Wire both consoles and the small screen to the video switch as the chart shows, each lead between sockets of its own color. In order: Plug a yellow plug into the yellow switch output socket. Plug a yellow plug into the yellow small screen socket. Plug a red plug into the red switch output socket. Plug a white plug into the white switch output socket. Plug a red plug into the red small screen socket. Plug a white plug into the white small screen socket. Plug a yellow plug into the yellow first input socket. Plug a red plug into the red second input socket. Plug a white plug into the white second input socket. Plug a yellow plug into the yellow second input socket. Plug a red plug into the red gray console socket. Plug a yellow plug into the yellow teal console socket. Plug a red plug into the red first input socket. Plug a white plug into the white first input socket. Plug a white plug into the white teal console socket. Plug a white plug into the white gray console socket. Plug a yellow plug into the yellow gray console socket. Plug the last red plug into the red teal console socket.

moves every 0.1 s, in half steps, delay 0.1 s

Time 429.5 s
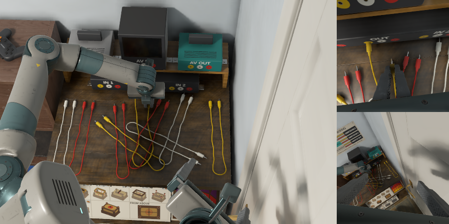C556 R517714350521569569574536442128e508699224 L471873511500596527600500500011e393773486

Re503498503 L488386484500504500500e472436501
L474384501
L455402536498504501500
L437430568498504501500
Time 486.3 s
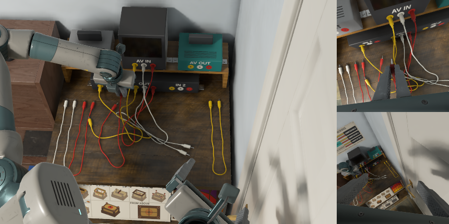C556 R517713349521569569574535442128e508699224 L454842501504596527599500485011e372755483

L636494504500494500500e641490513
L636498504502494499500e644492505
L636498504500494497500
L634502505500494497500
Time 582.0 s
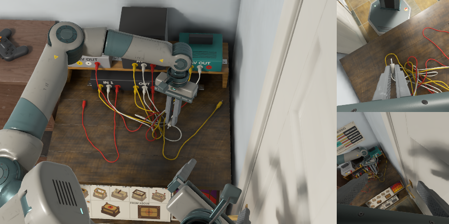C556 R517714349521569569574536442128e508699224 L489841471486596476415501553011e415756482

L409498557501590502500
L411498559501588502500
L409498560500588500500
L409498560500588500500
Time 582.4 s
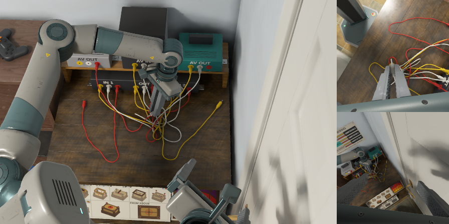C556 R517714349521569569574536442128e508699224 L476841480477596485447500584011e409756484

L409498560500588500500e431492506
L411498559500588500500e427492505
L411498559500588500500e420492503
L411498559500588500500
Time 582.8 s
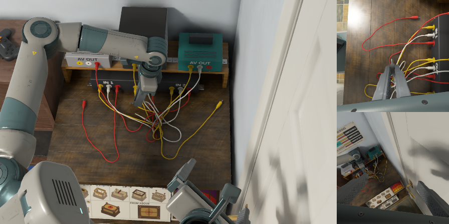C556 R517714349521569569574536442128e508699224 L462841490473596498494500600011e397755485

L411498559500588500500
L409498557501586502500
L409498557501586502500
L411498559501586502500
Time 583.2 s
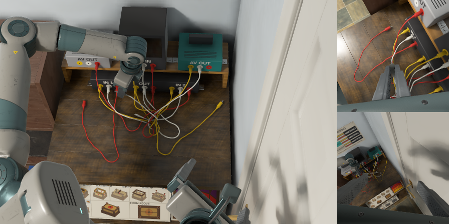C556 R517714349521569569574536442128e508699224 L445841501477596513549500587011e377755484

L411498559501588502500e381506476
L411498559500588500500
L409498557500588500500
L411498559500588500500
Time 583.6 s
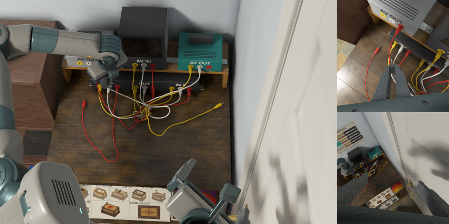C556 R517714349521569569574536442128e508699224 L431841512486596523585500553011e356757479

L411504559501586502500
L416512559501582502500
L441532557501560502500
L465550554501536502500e478516490
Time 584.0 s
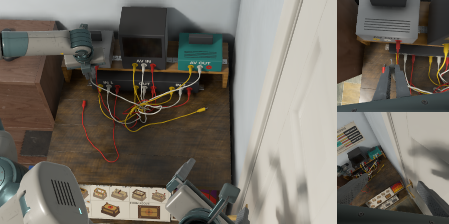C556 R517714349521569569574536442128e508699224 L418842520497596527599500512011e342761474

L486546551501516502500e511506506
L499528548
L503508534
hold
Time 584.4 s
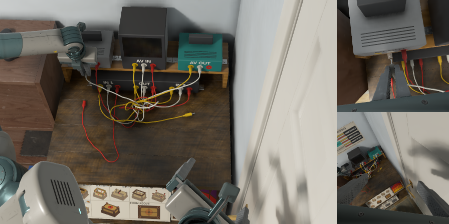C556 R517714350521569569574535442128e508699224 L414850531501596527600500496011e341763474

L500496506
L498496501
L500498503
L500498503
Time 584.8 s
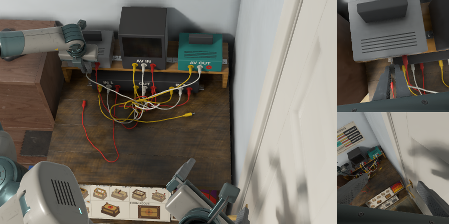C556 R517714349521569569574535442128e508699224 L414850532501596527600500496011e342763474

L500498506
L500496506
L499496508
L499496508
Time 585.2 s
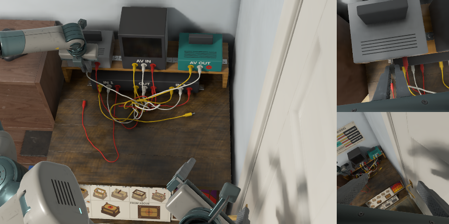C556 R517714350521569569574535442128e508699224 L414850534501596527600500496011e342763474

L499498508
hold
hold
hold
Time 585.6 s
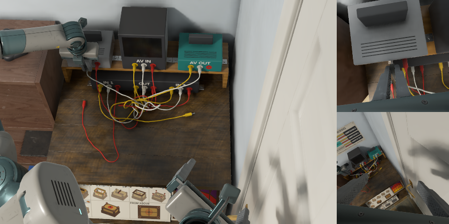C556 R517714349521569569574536442128e508699224 L414849534501596526600500496011e343762475

L498498513
L498498523
L500498527
L498498528
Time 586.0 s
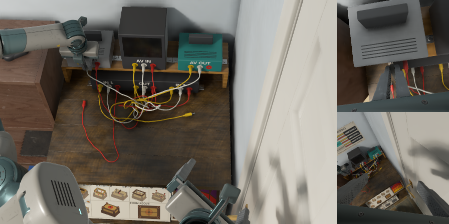C556 R517714349521569569574536442128e508699224 L414849536501597526600500496011e344762475

L500500527504500499500
L499500517
L498498507
L497498497
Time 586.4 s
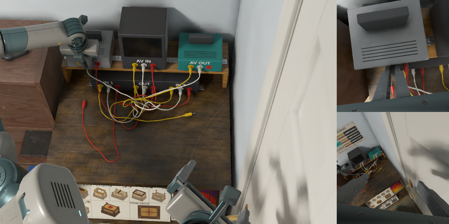C556 R517714349521569570574536442128e508699224 L414849537501597525600500496011e345763475

L498498494
hold
hold
hold
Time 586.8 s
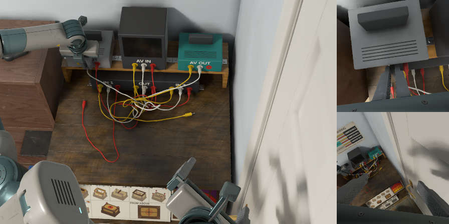C556 R517714350521569569574535442128e508699224 L414849537501596527600500496011e343763475

hold
hold
L497498497500500500510
L499498498500500500509
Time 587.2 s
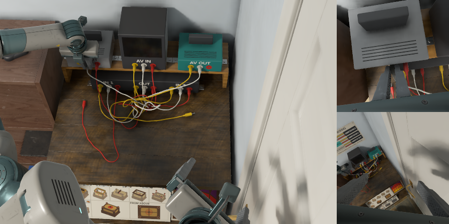C556 R517714350521569569574535442128e508699224 L414850537501596527600500496021e343763475

hold
hold
hold
hold
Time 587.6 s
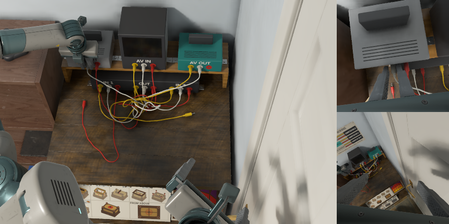C556 R517714350521569569574535442128e508699224 L414850537501596527600500496020e343763475

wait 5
L503496497
hold
hold
hold
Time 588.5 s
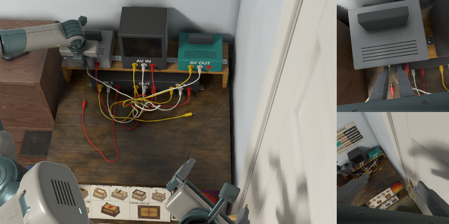C556 R517714350521569569574535442128e508699224 L414849537501596527600500496020e344763475

L499478490
L500458482500496500500
L503444461496484501500
L512446444492466499500
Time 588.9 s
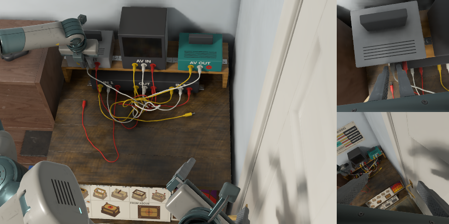C556 R517714350521569569574535442128e508699224 L414845534501596527600500498020e342762474

L546460437486448499500e550472521
L585476439485434497500e590468536
L616486444482426497500e624468546
L630492448482420494500e632474542
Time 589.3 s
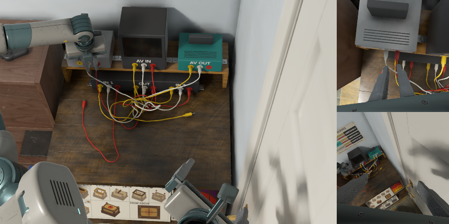C556 R517713350521569569574535442128e508698224 L425840525495598518595499532020e353757478

L634494450482418492500
L633494448485418489500
L633492448485420486500
L633492448487420485500
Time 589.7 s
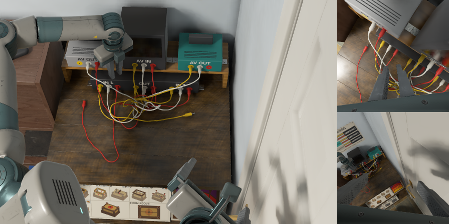C556 R517714350521569569574535442128e508699224 L445839518493600507574500567020e369755483

L634494450488420484500
L632496451491422484500e587500506
L621494456494428484500e574496502
L603494461497436484500e561492500
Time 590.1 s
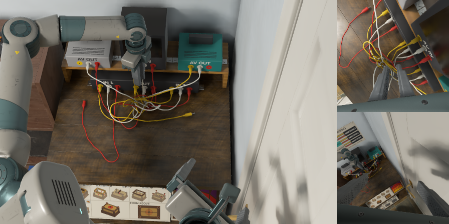C556 R517714350521569569574535442128e508699224 L470838509502600499532500595020e389755485

L579492472498450486500e545498500
L557492483498464489500e531500499
L532494494499478493500
hold
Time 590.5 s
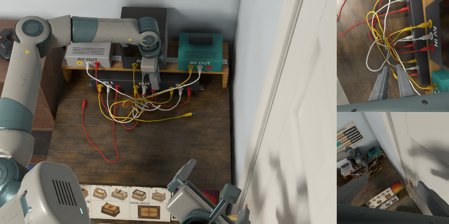C556 R517714349521569569574536442128e508699224 L480838506508600499510500600020e394754485

hold
L499498498
hold
hold
hold
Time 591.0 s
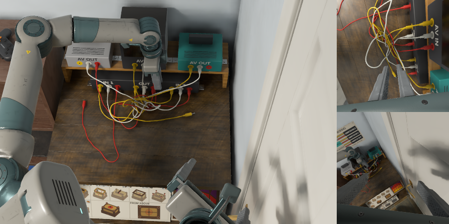C556 R517714349521569569574536442128e508699224 L481838506509600499507500600020e395754485

hold
L497498500
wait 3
L507496499500494497500
L518494500500488497500
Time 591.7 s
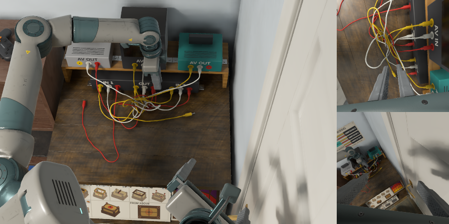C556 R517714349521569569574536442128e508699224 L481837506509600499507500600020e394754485

L534490500500478494500
L545490500501470492500
L557494501501464492500
L561504503502462490500
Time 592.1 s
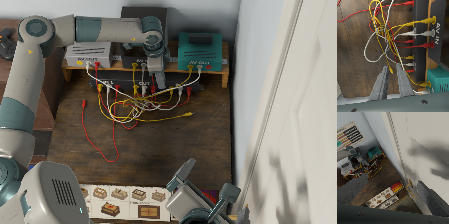C556 R517714349521569569574536442128e508699224 L487836506512599501494500600020e399754485

L561534506501466492500
L553568507502472493500
L544598499
L534608487
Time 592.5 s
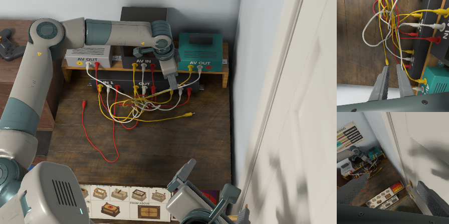C556 R517714349521569569574536442128e508699224 L497843507516599504475500597020e407759484

L528604471e539548496
L524590463
L518568463
L513548470
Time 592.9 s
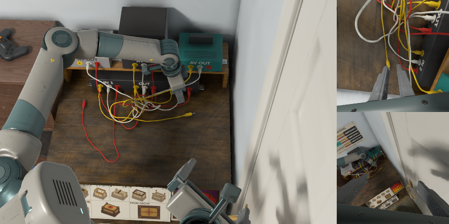C556 R517714350521569569574536442128e508699224 L501859504516599504473500596020e412765484

L506528482
hold
hold
hold
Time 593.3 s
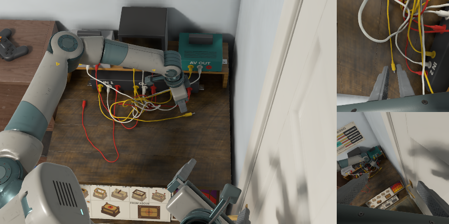C556 R517714349521569569574536442128e508700224 L503865501516599504473500596020e414768483

hold
L510514502
L521532506
L528552508
L525562507
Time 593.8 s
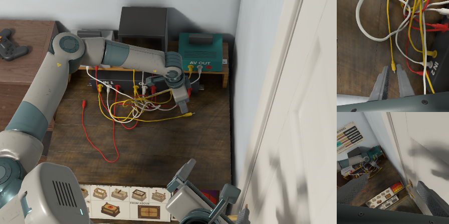C556 R517714349521569569574536442128e508700224 L505867501516599504473500596020e416770483

L515562503502500499500
L506552500
L500532500
hold
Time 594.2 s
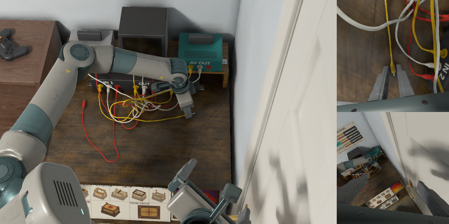C556 R517714349521569569573536442128e508700224 L508878502516599504473500596020e421778481

hold
hold
L499498498500500500480
hold
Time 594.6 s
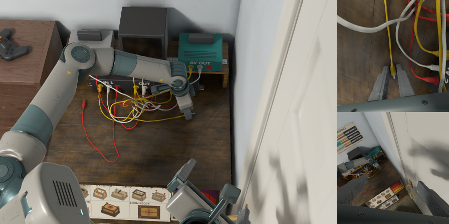C556 R517714349521569569574536442128e508700224 L508880502517598505473500596020e421778481

hold
hold
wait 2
L493478495
L488456489500496500500
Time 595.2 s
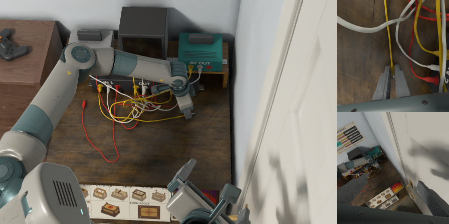C556 R517714349521569569574536442128e508700224 L508880502517599505473500596011e421778481

L480436467500484500500
L473426441499470498500
L464422412500454500500e467426508
L455418393500440500500e471418504
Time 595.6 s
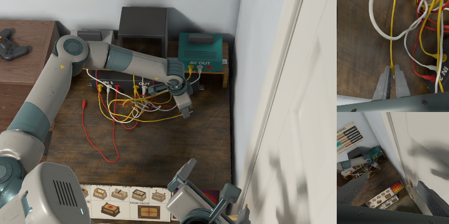C556 R517714349521569569574536442128e508700224 L505868494517598507460500592011e415768483

L434420390498430501500e464418502
L412424402498424501500
L385438428497422500500
L361450456498422501500
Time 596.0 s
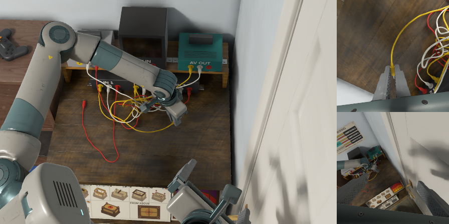C556 R517714349521569569573536442128e508700224 L495857479513598513431500572011e410758484

L346462478498426501500
L340470493498428501500e377478501
L341474506498434501500
L342476516498438501500
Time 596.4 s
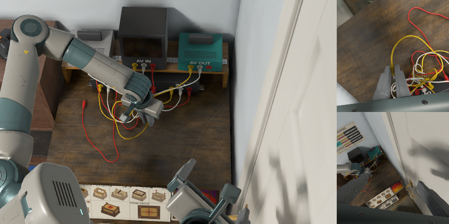C556 R517714349521569569574536442128e508700224 L467850476507598517406501533011e386752484

L346480533500448503500
L350484550500460503500e353512474
L359488572500472503500e355520467
L366492587e357540460
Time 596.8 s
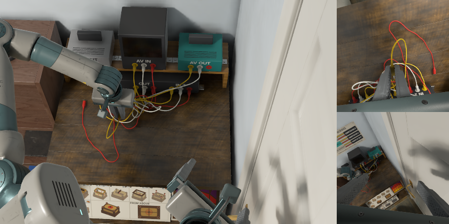C556 R517714349521569569574536442128e508700224 L445847481503598518400501510011e367753482

L374494596
L378496603
L382498608500498500500
L389500613
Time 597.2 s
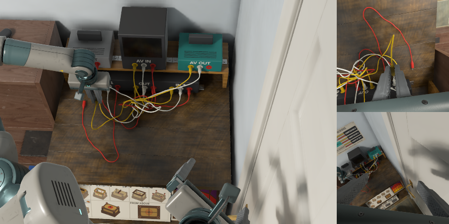C556 R517714350521569569574536442128e508699224 L425846498501598517400501505011e344759475

L402508616
L422514621e478508487
L442516614
L463514601
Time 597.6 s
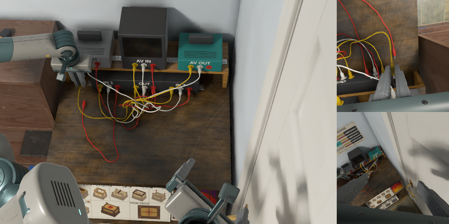C556 R517714350521569569574536442128e508699224 L409848517502599516400501504011e334764469

L480508581
L493502562
L500496540
L501496520503500500500
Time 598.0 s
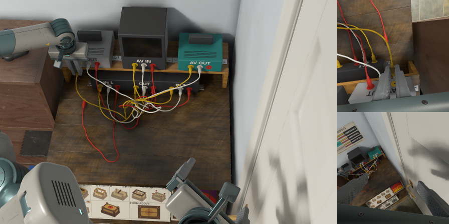C556 R517714350521569569574535442128e508699224 L405850531501599517400500504011e337763471

L502496509
L501498504
L501498504
L501498507
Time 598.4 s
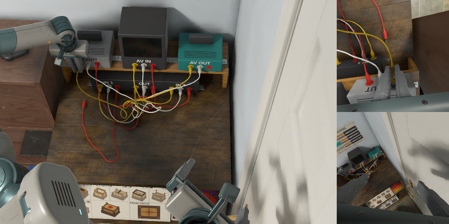C556 R517714350521569569574535442128e508699224 L405850533501598518400500504011e338763472

L502496509
L501496510
L501498510
hold
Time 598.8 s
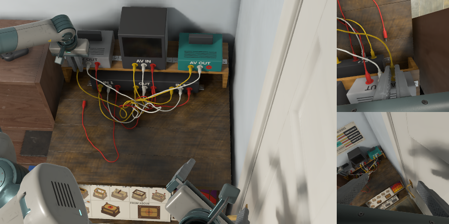C556 R517714349521569569574536442128e508699224 L405850534501598517400500504011e339763473

hold
hold
hold
L499500511
L500500521
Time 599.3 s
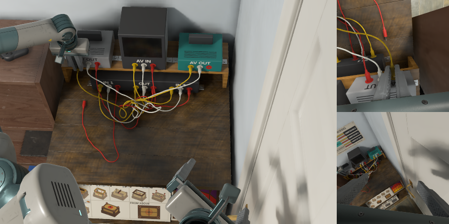C556 R517714349521569569574536442128e508699224 L406850535501598518400500504011e340763473

L501500526
L501500528
hold
hold
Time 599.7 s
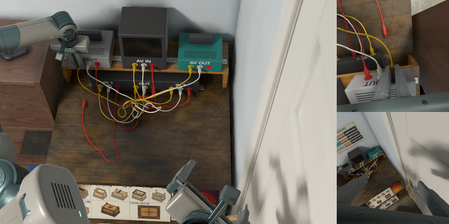C556 R517714349521569570574536442128e508699224 L406850537501599516400500505011e342763474

L500500506
L500500497
L499500496
hold
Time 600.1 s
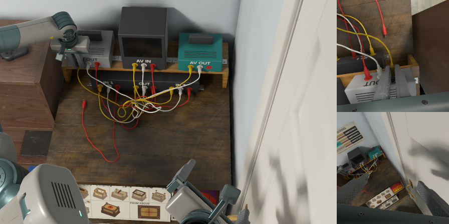C556 R517714350521569569574535442128e508699224 L406850537501598518400500504011e341763473

hold
hold
L500500497500500500510
L500500500500500500509
hold
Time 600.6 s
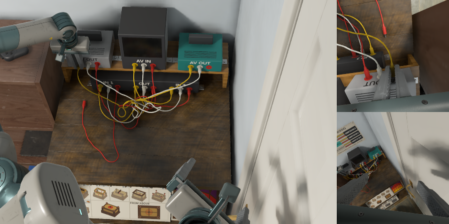C556 R517714350521569569574535442128e508699224 L406850537501598518400500504021e341763473

hold
L500496497
hold
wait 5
L502496496
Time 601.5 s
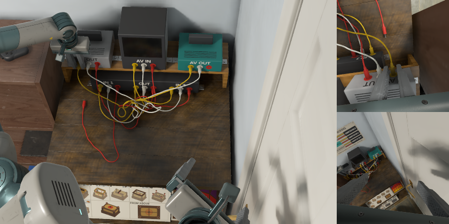C556 R517714350521569569574535442128e508699224 L406850537501598518400500504020e341763473

hold
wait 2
L501476492
L498456483
L499446456503500500500
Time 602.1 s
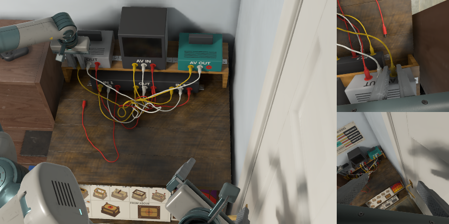C556 R517714350521569569574535442128e508699224 L406849537501598518400500504020e341763473

L494450426e451494471
L474462400503500500500e432508458
L454470389503498500500e413520443
L436480383504498499500e403538431
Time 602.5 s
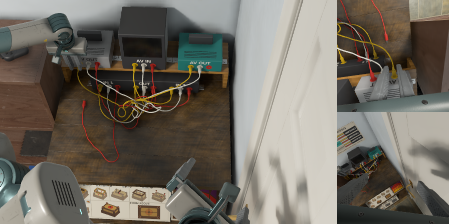C556 R517714350521569569574535442128e508699224 L404841525501598520400500504020e329763466

L432490385504498499500
L438518401506500500500
L451544426
L472556458503500500500
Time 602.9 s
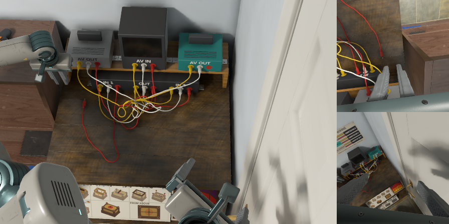C556 R517713349521569569574535442128e508699224 L394840509502597523400501504020e317769457

L490552482
L499534496500498500500
hold
hold
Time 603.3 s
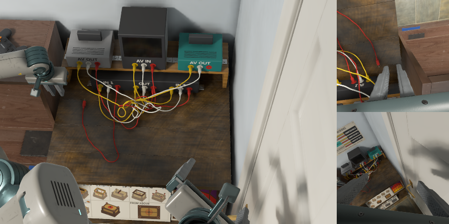C556 R517714350521569569574535442128e508699224 L391849505501597524400500503020e314772453

hold
hold
L510512499
L522528504503500500500
